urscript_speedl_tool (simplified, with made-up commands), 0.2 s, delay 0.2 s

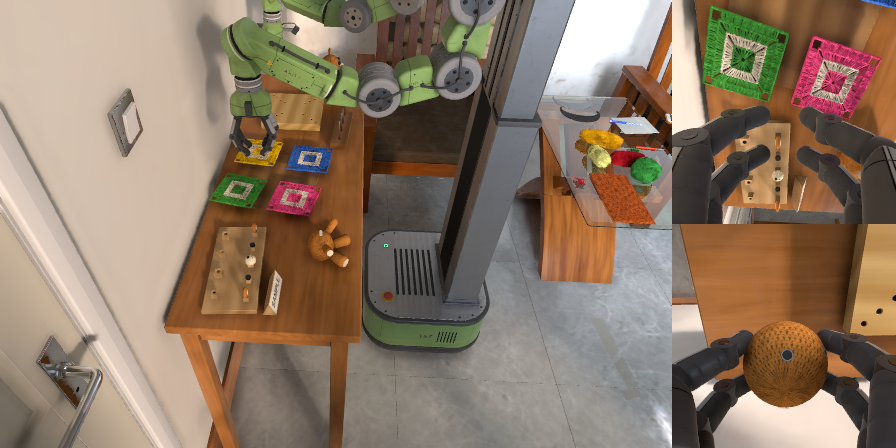R -206 765 1600, -3 100 -1, -4 -1 -100, 46, tips 19 -30 145, 18 32 146, -18 32 146, -18 -30 145. L -183 669 953, 1 100 -7, 100 -1 2, 22, tips 18 19 146, 18 -19 146, -18 -19 147, -18 19 146. Base. Camera 1643, 1 70 72, 100 -2 0

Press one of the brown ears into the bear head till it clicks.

right: speedl(in_tool([-0.013, 0.180, -0.045, -0.16, -0.16, -0.66]), a=5)
right: rq_move(191)
right: set_thumb([0.000, 0.000, 0.000])
right: set_index([0.000, 0.000, 0.000])
right: set_middle([0.000, 0.000, 0.000])
right: set_ring([0.000, 0.000, 0.000])
left: speedl(in_tool([0.000, 0.000, 0.000, 0.00, 0.00, 0.00]), a=5)
left: rq_move(211)
left: set_thumb([0.000, 0.000, 0.000])
left: set_index([0.000, 0.000, 0.000])
left: set_middle([0.000, 0.000, 0.000])
left: set_ring([0.000, 0.000, 0.000])
set_base([0.000, 0.000, 0.00])
